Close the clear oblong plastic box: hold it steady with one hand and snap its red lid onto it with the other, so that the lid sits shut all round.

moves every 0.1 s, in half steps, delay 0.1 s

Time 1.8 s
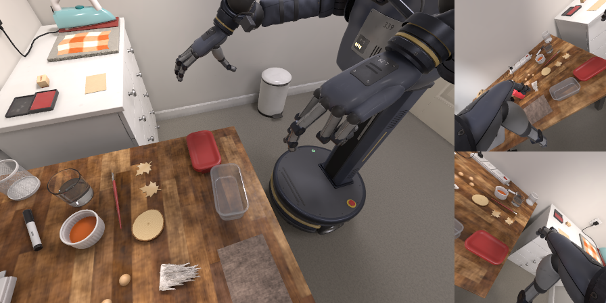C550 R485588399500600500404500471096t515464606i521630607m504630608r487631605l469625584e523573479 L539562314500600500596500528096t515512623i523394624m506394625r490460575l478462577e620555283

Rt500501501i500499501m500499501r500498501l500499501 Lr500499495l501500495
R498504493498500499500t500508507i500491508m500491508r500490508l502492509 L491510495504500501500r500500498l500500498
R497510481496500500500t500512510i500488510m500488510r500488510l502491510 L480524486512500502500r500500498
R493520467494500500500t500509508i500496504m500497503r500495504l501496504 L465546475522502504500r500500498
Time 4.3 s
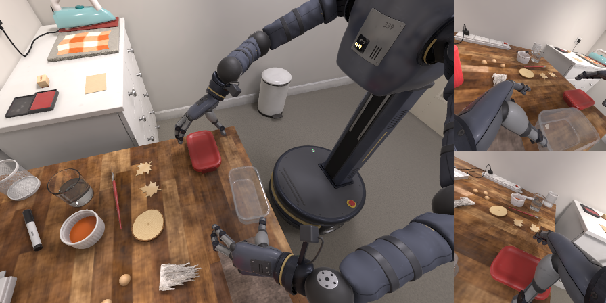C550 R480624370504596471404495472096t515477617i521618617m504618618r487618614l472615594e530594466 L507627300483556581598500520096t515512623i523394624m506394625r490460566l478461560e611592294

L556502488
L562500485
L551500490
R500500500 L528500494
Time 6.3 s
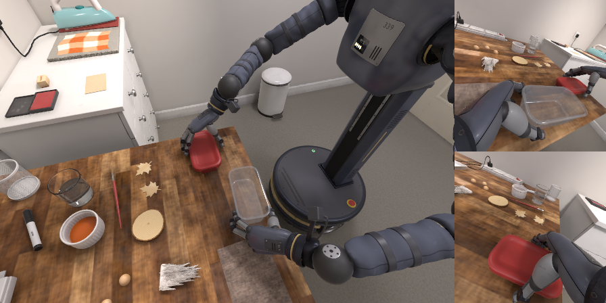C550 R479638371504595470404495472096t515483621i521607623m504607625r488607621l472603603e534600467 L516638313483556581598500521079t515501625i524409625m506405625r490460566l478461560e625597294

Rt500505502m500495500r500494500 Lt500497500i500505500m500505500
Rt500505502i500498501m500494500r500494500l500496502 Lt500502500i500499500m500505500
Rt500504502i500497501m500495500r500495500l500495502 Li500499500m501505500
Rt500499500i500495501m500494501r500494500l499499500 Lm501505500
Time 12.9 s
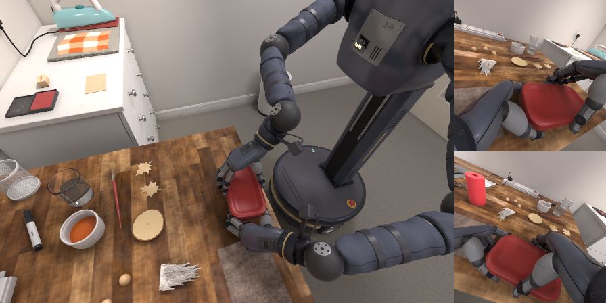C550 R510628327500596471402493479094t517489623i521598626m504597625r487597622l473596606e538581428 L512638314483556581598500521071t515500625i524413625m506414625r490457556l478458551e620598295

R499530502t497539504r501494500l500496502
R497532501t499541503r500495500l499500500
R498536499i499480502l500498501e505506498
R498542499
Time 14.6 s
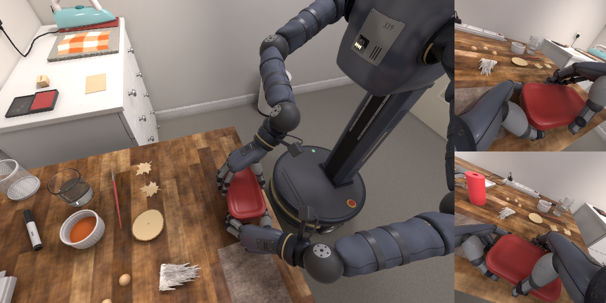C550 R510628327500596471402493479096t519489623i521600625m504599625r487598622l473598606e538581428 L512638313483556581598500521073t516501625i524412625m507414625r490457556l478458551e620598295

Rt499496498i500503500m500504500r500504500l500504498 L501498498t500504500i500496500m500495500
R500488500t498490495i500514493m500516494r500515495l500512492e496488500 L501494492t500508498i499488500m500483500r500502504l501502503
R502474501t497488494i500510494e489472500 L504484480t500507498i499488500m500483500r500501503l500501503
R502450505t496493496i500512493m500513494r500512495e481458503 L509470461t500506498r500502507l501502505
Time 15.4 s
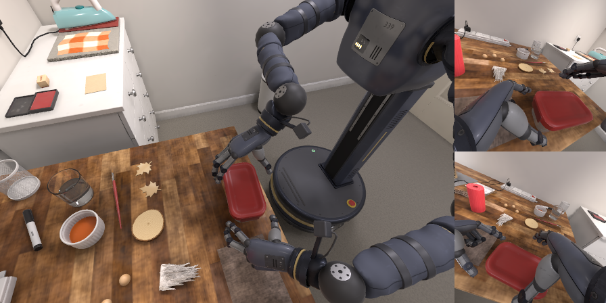C550 R511615330500596471402493479096t515476616i521617618m504618619r487618615l473610598e533572431 L515629301482556581598500521096t515512623i523398626m507394625r490459563l478460556e621593292

R523450552l499504497e473470543 L512446442
R517468543 L510458459r500500501l501500502
R512484528 L507474477r500501501
R506494513 L502490488
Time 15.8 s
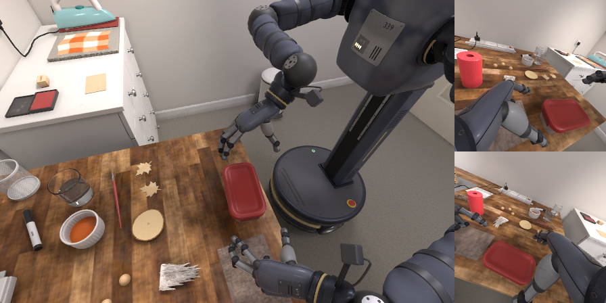C550 R515604339499596471402493479096t515476617i521617617m504618619r487618614l472615595e528564439 L517618289483556581598500521096t516512623i523399626m507393625r490459565l478460558e620587290

Lr500501501
hold
Ll500501500
hold
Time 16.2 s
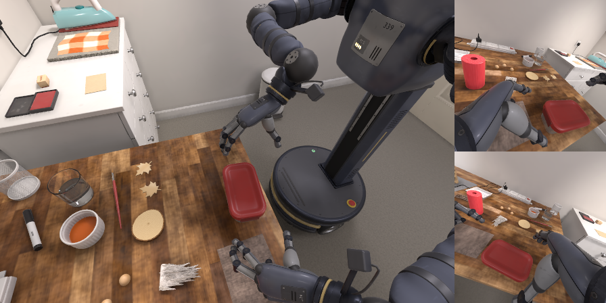C550 R515603341500596471402493479096t515476617i521617617m504618619r487618614l472615594e527564440 L517617288483556581598500521096t516512623i523399626m507393625r490460566l479460559e620587289

hold
hold
hold
hold
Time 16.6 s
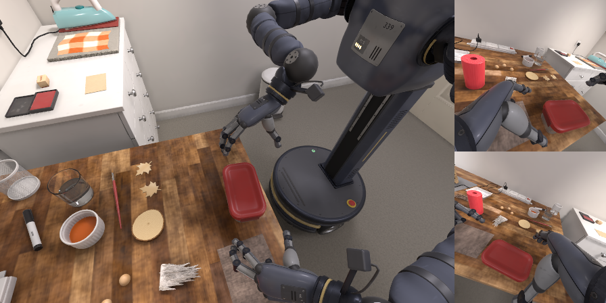C550 R515603341500596471402493479096t515476617i521617617m504618619r487618614l472615594e527564440 L517617288483556581598500521096t516512623i523399626m507393625r490460566l478461559e620587289

hold
hold
hold
hold
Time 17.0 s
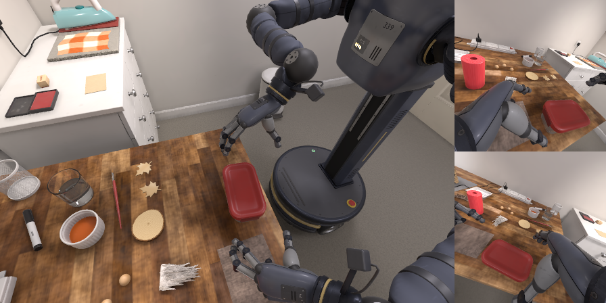C550 R515603341500596471402493479096t515476617i521617617m504618619r487618614l472615594e527564440 L517617288483556581598500521096t516512623i523399626m507393625r490460566l478461559e620587289

done
